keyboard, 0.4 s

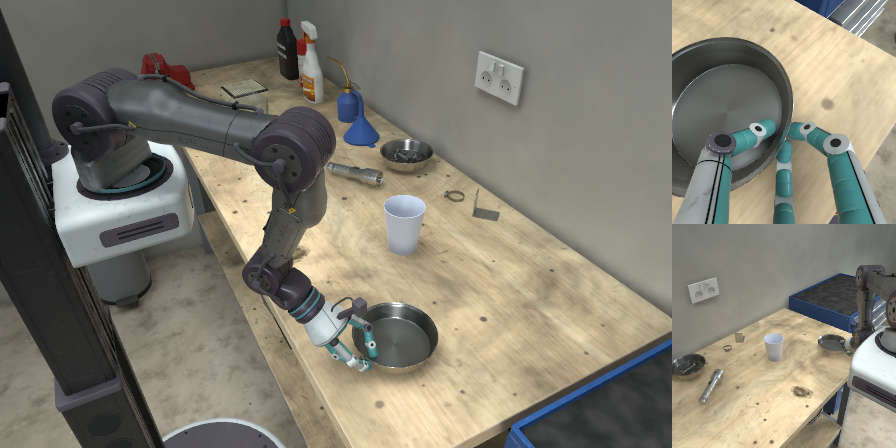R 26 681 553, 66 71 -24, -65 39 -65, 12, tips 0 -16 123, 9 5 122, -10 6 121. Camera 711, -2 58 81, 100 3 0

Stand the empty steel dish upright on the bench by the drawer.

> a6 r21 s5 e1 z43 thumb 0 -6 1 index 9 5 1 middle -10 5 1
